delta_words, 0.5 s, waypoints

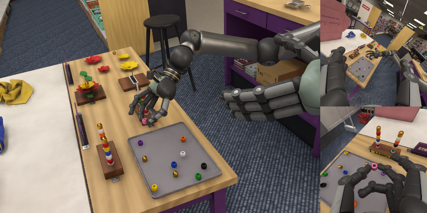R -111 546 808, -56 58 -59, -73 -3 68, 12, tips 0 -14 144, 23 49 147, 0 16 148, -23 -22 98. L 134 235 448, -63 15 76, 66 -41 63, 126, tips 0 76 145, 23 -74 147, 0 -74 147, -23 -74 147. Base. Camera 668, -7 53 85, 99 12 0

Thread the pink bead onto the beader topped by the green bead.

R left 21 up 33 away 113 cw 14 close 12t500505498i500500500m500492498r500500500 L right 0 tipaway 0 B500500500
